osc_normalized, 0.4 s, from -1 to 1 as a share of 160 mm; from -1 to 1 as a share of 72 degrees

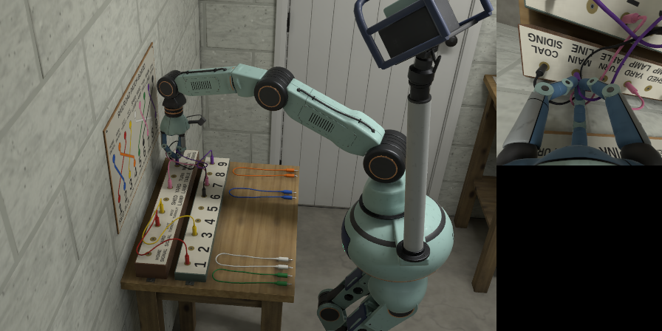R 629 -182 104, -2 7 -100, 25 97 6, 1, tips 0 -11 148, 5 4 146, -6 4 146. Base. Camera 253 1469 1239, 7 -82 -57, -100 -9 2

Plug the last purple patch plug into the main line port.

[-0.005, 0.001, -0.058, 0.000, 0.000, 0.000, 0.98, 0.000, 0.030, -0.019, -0.042, -0.023, -0.027, 0.037, -0.021, -0.027, 0.000, 0.000, 0.000]
